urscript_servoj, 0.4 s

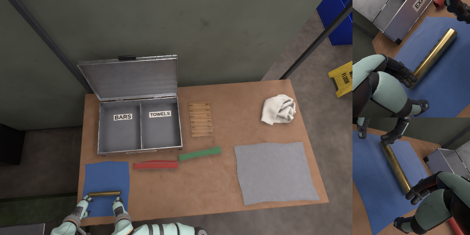R joints 60 19 -53 108 62 -111 89, 458 55 905, 1 0 -100, 91 41 1, 34, tips 13 16 104, 18 62 105, 4 62 105. L joints 89 73 -98 126 58 -64 103, 475 199 897, 0 0 -100, -99 14 0, 34, tips 13 -16 104, 17 -62 105, 3 -62 105. Torso joints 236. Base. Camera 504 -189 1891, 34 -3 -94, -8 -100 0
servoj([1.0467, 0.3328, -0.9227, 1.8858, 1.0807, -1.9329, 1.5618]) # right
rq_move(148) # right
set_thumb([0.013, 0.016, 0.104]) # right
set_index([0.018, 0.062, 0.105]) # right
set_middle([0.004, 0.062, 0.105]) # right
servoj([1.5564, 1.2747, -1.7113, 2.1964, 1.0160, -1.1140, 1.8026]) # left
rq_move(148) # left
set_thumb([0.013, -0.016, 0.104]) # left
set_index([0.017, -0.062, 0.105]) # left
set_middle([0.003, -0.062, 0.105]) # left
set_torso([0.236])
set_base([0.000, 0.000, 0.0000])

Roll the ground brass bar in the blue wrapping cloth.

servoj([1.0468, 0.2372, -0.9736, 1.7839, 1.0136, -1.9452, 1.6413]) # right
rq_move(149) # right
set_index([0.018, 0.063, 0.105]) # right
set_middle([0.004, 0.062, 0.104]) # right
servoj([1.5159, 1.3203, -1.7411, 2.2363, 0.9343, -1.0652, 1.7863]) # left
set_thumb([0.012, -0.017, 0.104]) # left
